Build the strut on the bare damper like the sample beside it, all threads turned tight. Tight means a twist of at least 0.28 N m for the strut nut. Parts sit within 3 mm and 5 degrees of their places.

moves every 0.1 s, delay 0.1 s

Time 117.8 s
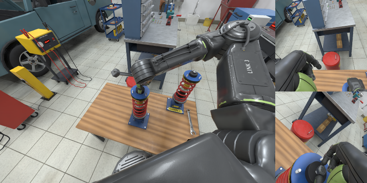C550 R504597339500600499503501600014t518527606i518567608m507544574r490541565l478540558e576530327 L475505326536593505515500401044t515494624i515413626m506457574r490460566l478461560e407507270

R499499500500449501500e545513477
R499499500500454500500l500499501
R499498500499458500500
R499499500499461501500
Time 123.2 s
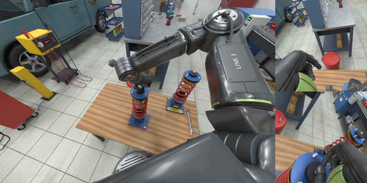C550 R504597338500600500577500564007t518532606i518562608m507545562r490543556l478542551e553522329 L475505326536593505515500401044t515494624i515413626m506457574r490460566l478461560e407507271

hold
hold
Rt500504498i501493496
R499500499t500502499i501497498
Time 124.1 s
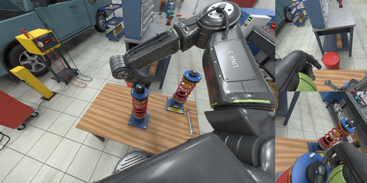C550 R504597338500600500581500559013t518528606i517566608m507545562r490543556l478542551e553521329 L475505326536593505515500401044t515494624i515413626m506457574r490460566l478461560e407506270

Rm500498507r500499504l500499503
Rm500499508r500497505l501498506
R500499499500493500500m500499507r500499506l501499503
R500499499500483500500m499500505r500500504
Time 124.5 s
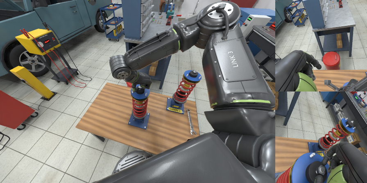C550 R504597338500600500580500560013t518527606i517567608m507543570r490540561l478540555e553521329 L475505326536593505515500401044t515494624i515413626m506457574r490460566l478461560e407506270

R501499499500469500500i500500499r500501503l500500502
R502499500500455500500r500500502e533496494
R501499500500447500500t499500501r500500502
R501499499500446500500l500500502
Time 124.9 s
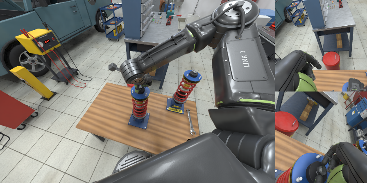C550 R504597339500600500538500593013t518527606i517568608m506543574r490541565l478540557e561520328 L475505326536593505515500401044t515494624i515413626m506457574r490460566l478461560e407506270

R500499499500446500500r500499501e556512486
R500499500500446500500
R499499500500450500500e549515481
R500499500500454500500l501499501e536506481
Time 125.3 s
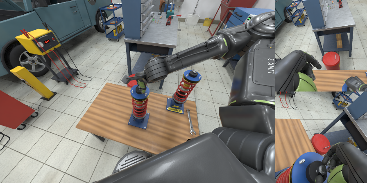C550 R503597339501600500452501588013t517527607i517568607m506543574r490540566l478540559e588526320 L475505326536593505515500401044t515494624i515413626m506457574r490460566l478461560e406507270

R499498500499458500500
R499498500499463501500
R499499500500467501500
R499499500501468501500e506512499
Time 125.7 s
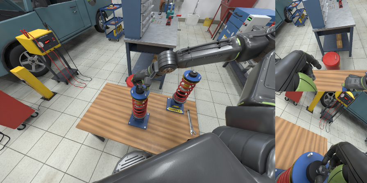C550 R503597339500600499412501548013t517527607i517568607m506543574r490540566l479539560e597528315 L475505326536593505515500401044t515494624i515413626m506457574r490460566l478461560e406507271

R499499499500467500500e504522504
R499499499500466500500
R499499499500465500500
R499499498500462500500
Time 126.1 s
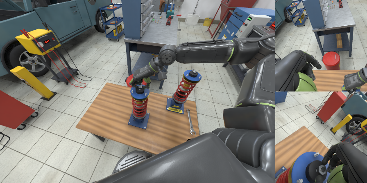C550 R503597340500600500400500500013t517527607i517568607m506543574r490540566l479539560e596536317 L475505326536593505515500401044t515494624i515413626m506457574r490460566l478461560e407506270

R499499498500457500500
R498499498500452500500
R498499498500448500500e463507522
R498499498500446500500
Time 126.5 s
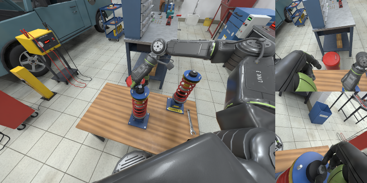C550 R503597339500600500417500444013t517527607i517568607m506543574r490540566l479539560e589540323 L475505326536593505515500401044t515494624i515413626m506457574r490460566l478461560e407506270

R499499498500445500500e452502520
R499499497500445500500
R500499498500445500500
R500499498500454499500e461498508
